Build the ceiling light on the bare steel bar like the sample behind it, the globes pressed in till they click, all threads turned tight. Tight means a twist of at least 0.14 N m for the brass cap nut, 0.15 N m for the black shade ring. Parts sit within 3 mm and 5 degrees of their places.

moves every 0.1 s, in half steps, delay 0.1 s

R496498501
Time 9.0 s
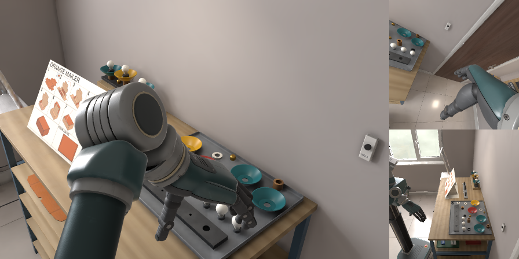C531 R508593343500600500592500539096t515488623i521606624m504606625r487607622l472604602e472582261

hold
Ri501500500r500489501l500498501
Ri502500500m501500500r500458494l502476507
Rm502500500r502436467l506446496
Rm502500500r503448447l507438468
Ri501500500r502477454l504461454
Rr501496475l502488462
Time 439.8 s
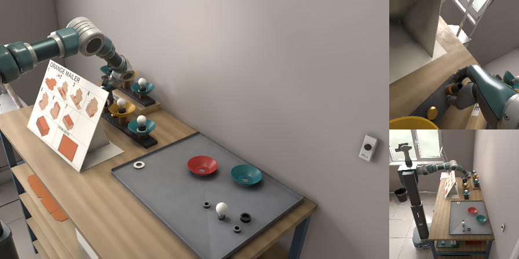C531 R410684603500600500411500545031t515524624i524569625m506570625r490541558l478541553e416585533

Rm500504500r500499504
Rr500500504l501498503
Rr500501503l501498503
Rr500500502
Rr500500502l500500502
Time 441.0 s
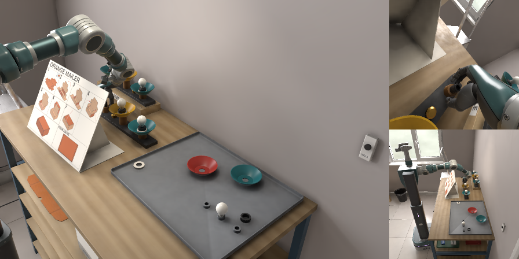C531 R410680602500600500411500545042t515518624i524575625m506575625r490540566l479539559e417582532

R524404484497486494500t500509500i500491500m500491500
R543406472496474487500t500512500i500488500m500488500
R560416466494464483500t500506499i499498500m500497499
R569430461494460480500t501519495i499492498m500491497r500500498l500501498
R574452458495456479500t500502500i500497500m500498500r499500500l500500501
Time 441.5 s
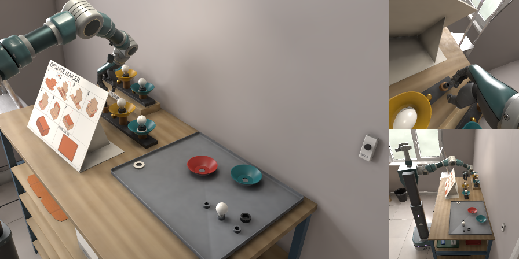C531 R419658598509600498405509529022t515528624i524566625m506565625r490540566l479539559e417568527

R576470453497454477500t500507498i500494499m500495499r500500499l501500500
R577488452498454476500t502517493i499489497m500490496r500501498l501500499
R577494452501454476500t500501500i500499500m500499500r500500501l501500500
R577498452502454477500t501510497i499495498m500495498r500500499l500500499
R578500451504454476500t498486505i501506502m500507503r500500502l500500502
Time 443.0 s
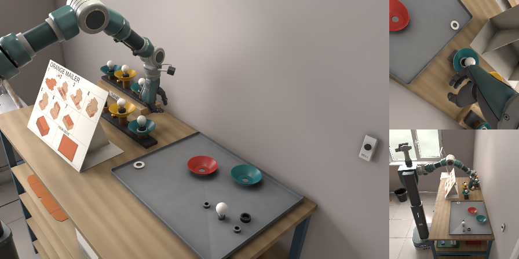C531 R477663567541579546447561442016t515531624i524562625m506563625r490540566l479539560e427560512

hold
hold
hold
hold
R496498501
hold
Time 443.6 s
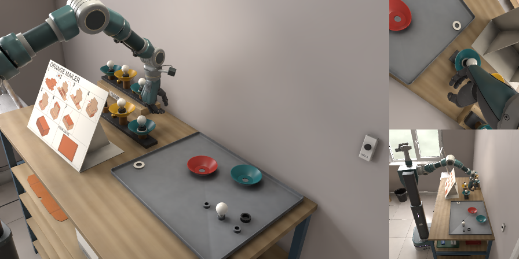C531 R477663567541579546447562442016t515531624i524562625m506563625r490540566l479539560e427560512

hold
hold
B500500498
B497500490
B491499475
B485499458
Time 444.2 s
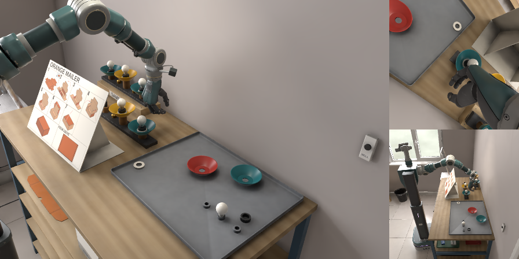C531 R479663565542579545446562443016t515531624i524562625m506563625r490540566l479539560e428560511

B480499444
B476499435
B474499430
B475500429
B477500432
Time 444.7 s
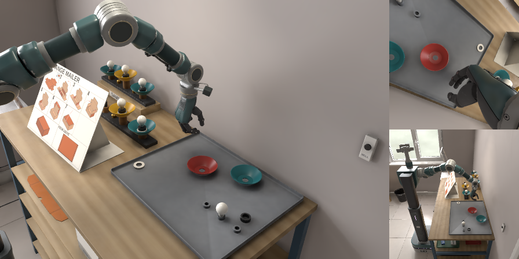C531 R516663525551579535435562456016t515531624i524562625m506563625r490540566l479539560e451560486

B480500440
B483499452
B488499467
B494500484
hold
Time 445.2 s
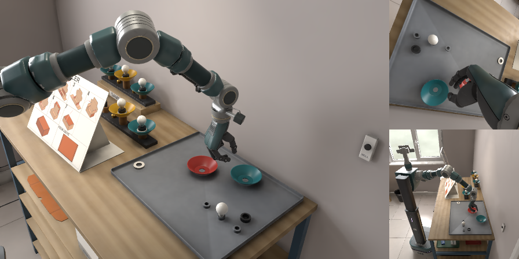C531 R538663486556579525428562469016t515531624i524562625m506563625r490540566l479539560e468560457

hold
hold
hold
hold
hold
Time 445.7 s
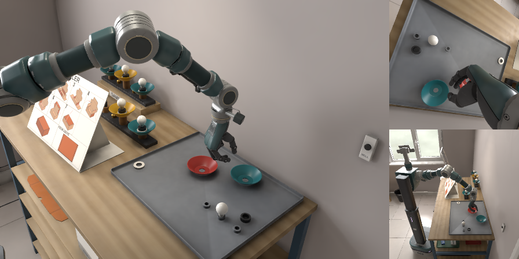C531 R537663487556579525428562468016t515531624i524562625m506563625r490540566l479539560e469560457

hold
hold
R496510499
R494526494
R493550490
R491564486
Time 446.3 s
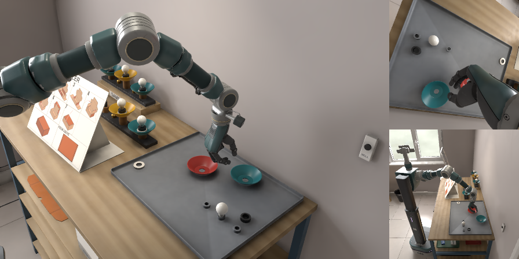C531 R537666486556579525428562468016t515531624i524562625m506563625r490540566l479539560e469562457

R491556489500502500500
R493536493
R494516497
hold
hold
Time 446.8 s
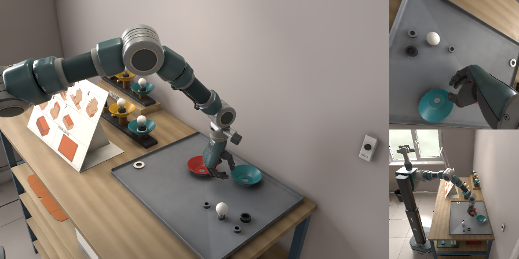C531 R536678484557579525428562469016t515531624i524562625m506563625r490540566l479539560e471568458

hold
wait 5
R500510500
R506522503
R517536508
R524540512
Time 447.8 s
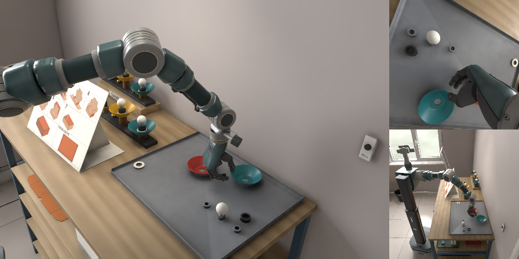C531 R537680484556579525428562469016t515531624i524562625m506563625r490540566l479539560e472571459

R521534512
R513520510t500503500i500498500m500498500
R503506503t500505500i500496500m500495500
R497500500i500496500
Rt500504500i500496500m500495500
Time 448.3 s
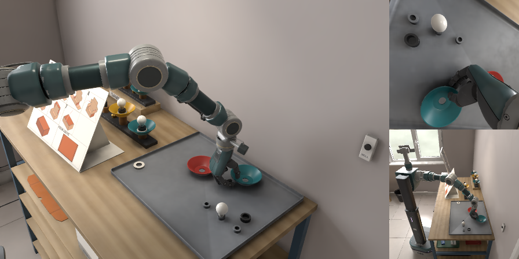C531 R542688487556579525427561469012t515533624i524561625m506561625r490540566l479539560e473582464

R494498500500498500500t500504500i500496500m500495500
Rt500504500i500495500m500495500
Rt500499500i500495500m500495500
Ri500495500m500496500
Rt501513496i498496498m500495497l500500499
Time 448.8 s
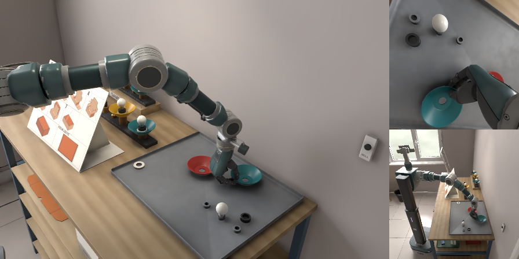C531 R542688487556579525428561468001t515537625i524554625m506553625r490540566l479539560e473582464

Rt505537482i496486493m499486491r500500497l500500498
Rt509552463i494477485m498478483l500500497
Rt511552458i493473482m498474480r500500497l501500497
R493496499t511551459i493472482m500473480r500500497
Rr500500497l501501498
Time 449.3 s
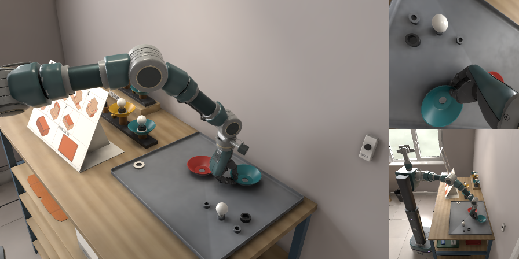C531 R542688487556579525428561468000t515542623i523552625m505552625r490540563l479539557e473582464

Rr500500497l500500498
Rr500500497l500500498
Rt509550460l500500498
R496490499r500501497l500501498
R496480499
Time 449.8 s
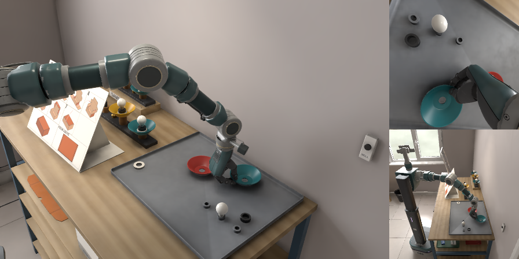C531 R542688487556579525428561468000t515542623i524552625m506552625r490540559l479540554e473582463

R496460499
R494440500r499501499l500501498
R494436500
R494450500
R496472501r500502499
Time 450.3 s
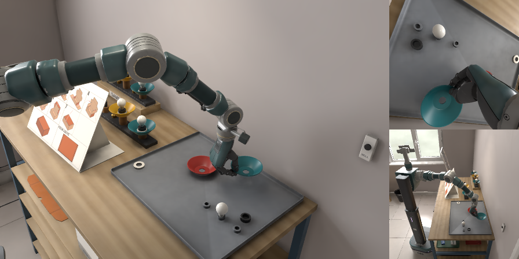C531 R542677486556579525428561468000t515542623i523552625m506552625r490541557l478541551e472573461

R496488501
hold
hold
hold
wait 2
R499500499
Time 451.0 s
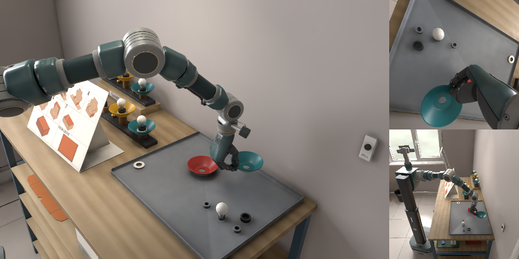C531 R542674487556579525428561468000t515542623i523552625m506552625r490543556l478541551e472571460

hold
hold
hold
B503501500
B511503500
B522506499
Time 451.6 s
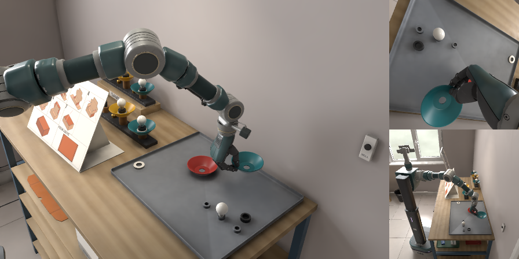C531 R542674487556579525428561468000t515542623i523552625m506552625r490543556l478541551e472571460

Rt508549461 B534510499
R490496504 B545513500
B553515500
B558516499
B560517498
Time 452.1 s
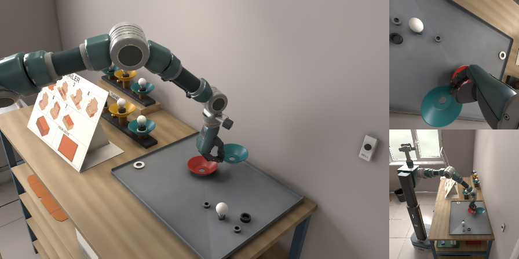C531 R529674501556579525428561468000t515542623i523552625m506552625r490543556l478541551e458570474

B559517499
B557516499
B552515499
B545513499
B536510499
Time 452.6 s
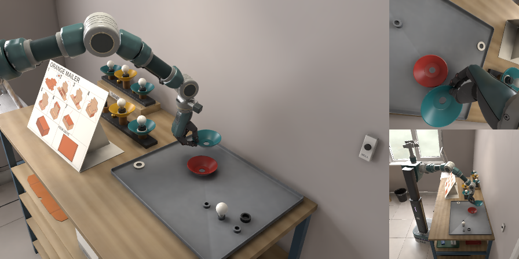C531 R506674525556579524428561469000t515542623i523552625m506552625r490543556l478541551e434571500

B525507500
B513504500
hold
hold
hold
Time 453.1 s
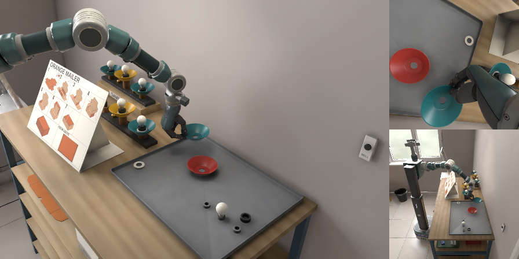C531 R499674532556579524428561469000t515542623i523552625m506552625r490543556l478541551e429571506

hold
hold
hold
hold
hold
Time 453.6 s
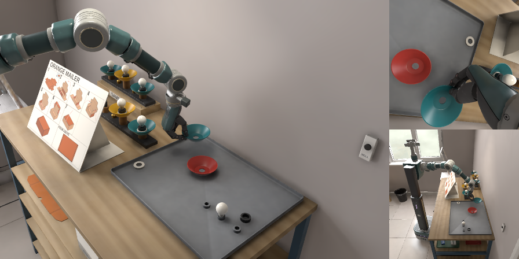C531 R499674532556579525427561469000t515542623i523552625m506552625r490543556l478541551e429571505

hold
R487490507500504500500t508549462m497472479
R479480516500508500500
R464464529500516500500
R447450541500522500500
